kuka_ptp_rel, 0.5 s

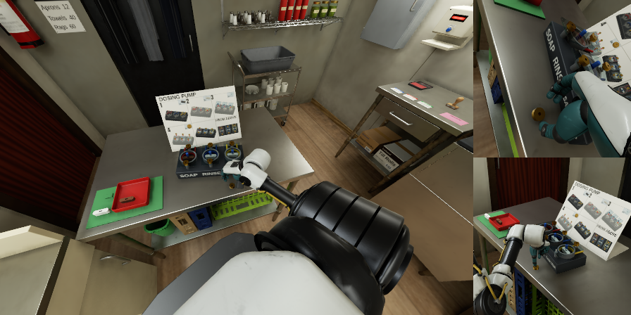R joints -17 32 127 32 -68 -2, 359 -283 55, 1 0 -100, 94 35 0, 42, tips 15 18 124, 24 76 125, 6 75 125, -10 40 66, -22 39 59. Torso joints 444. Base. Head -40 50. Camera 49 -54 683, 49 -41 -77, -64 -77 0

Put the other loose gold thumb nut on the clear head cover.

PTP_REL {A1 0.21, A2 -4.28, A3 -5.21, A4 -1.53, A5 2.87, A6 -5.13}
